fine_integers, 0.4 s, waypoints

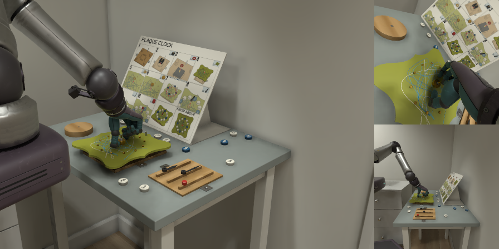R 468 111 33, -1 -1 -100, 96 29 -1, 24, tips 16 19 107, 16 74 108, 6 44 74, -10 41 64, -21 39 59. Base. Camera -263 -646 507, 75 55 -37, 59 -81 2
46777,11131,3303,-18691,-25229,191,2448,1639,1938,10659,1630,7403,10801,622,4368,7403,-979,4114,6439,-2117,3886,5864,0,0,0

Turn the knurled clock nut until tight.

46814,11353,3331,-5121,-30956,-41,2445,1662,1922,10654,1628,7453,10785,623,4374,7422,-978,4016,6574,-2137,3888,5969,1,-17,-2
